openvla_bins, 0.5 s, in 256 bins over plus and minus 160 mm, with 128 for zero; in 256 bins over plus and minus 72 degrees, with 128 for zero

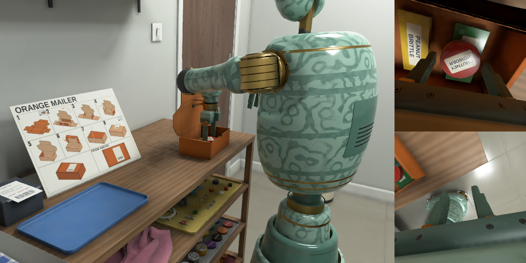R 257 -121 1612, -15 90 40, 68 -20 70, 40. L 53 20 1549, -3 95 31, 40 -27 87, 81. Base. Camera 535, 3 -95 -30

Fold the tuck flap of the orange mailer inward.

128 128 128 128 128 128 93 147 93 65 128 151 136 171 128 128 128
